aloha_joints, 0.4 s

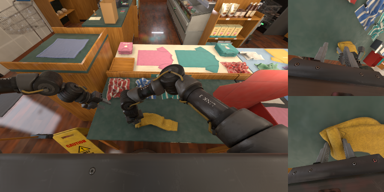R joints 78 -17 -120 84 -68 -10 -10, 381 53 818, 3 -8 -100, 38 -92 9, 37. L joints 93 60 -116 127 -40 -8 -11, 431 243 971, 17 -47 -87, 30 -81 50, 45. Torso joints 817. Base. Head 0 54. Camera 123 0 1502, 58 0 -81, 0 -100 0
[1.623, 1.042, -2.016, 2.216, -0.704, -0.144, -0.184, 0.41, 1.358, -0.294, -2.095, 1.467, -1.182, -0.169, -0.169, 0.34, 0.817, 0.000, 0.000, 0.000, -0.001, 0.950]

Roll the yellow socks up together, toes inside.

[1.623, 1.042, -2.016, 2.216, -0.704, -0.144, -0.184, 0.41, 1.358, -0.295, -2.095, 1.466, -1.183, -0.169, -0.169, 0.28, 0.817, 0.000, 0.000, 0.000, -0.002, 0.949]
